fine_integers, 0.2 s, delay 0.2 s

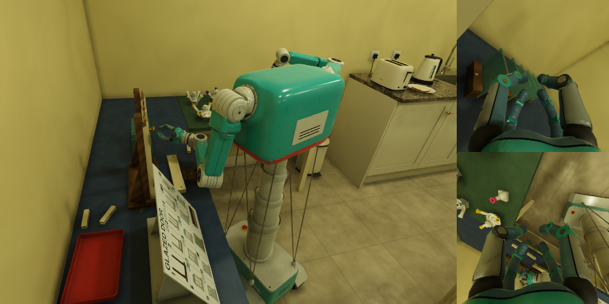R 412 -302 1041, 29 15 -95, -76 64 -13, 30, tips 0 -22 123, 22 0 123, 0 22 123, -21 0 123. L 496 326 901, 82 57 7, -15 10 98, 26, tips 0 19 123, 19 0 123, 0 -20 123, -19 0 123. Base. Camera -631 833 1585, 64 -54 -55, -61 -79 7
41189,-30222,104072,-12169,25359,125,3031,0,-2204,12341,2212,0,12338,0,2167,12331,-2141,0,12265,49627,32599,90149,6744,15966,15672,2568,0,1937,12343,1945,0,12318,0,-1971,12309,-1942,0,12327,0,0,0

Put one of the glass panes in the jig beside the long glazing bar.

41192,-30234,104057,-12173,25370,131,3039,0,-2205,12364,2153,0,12324,0,2121,12328,-2149,0,12261,56136,32312,92535,6340,18290,12764,2569,0,1930,12344,1935,0,12321,0,-1941,12336,-1934,0,12331,6,0,3
